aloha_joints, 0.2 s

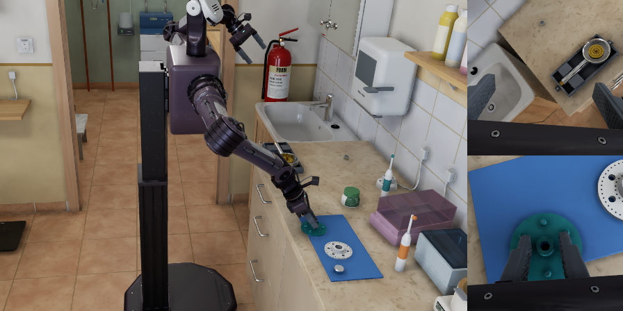R joints 29 94 -69 122 -18 -35 -71, 430 -396 37, 58 -12 -80, -20 -98 0, 31. L joints 66 105 1 143 -83 37 -80, 337 270 448, 64 -22 -73, -64 -68 -36, 110. Torso joints 806. Base. Camera -139 -1762 997, 17 88 -45, 98 -17 5
[1.154, 1.826, 0.020, 2.505, -1.448, 0.643, -1.395, 1.00, 0.513, 1.633, -1.203, 2.135, -0.307, -0.603, -1.238, 0.28, 0.806, 0.000, 0.000, 0.000]

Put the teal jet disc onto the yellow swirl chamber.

[1.156, 1.826, 0.019, 2.505, -1.449, 0.643, -1.395, 1.00, 0.504, 1.615, -1.210, 2.115, -0.289, -0.597, -1.263, 0.28, 0.806, 0.000, 0.000, 0.000]
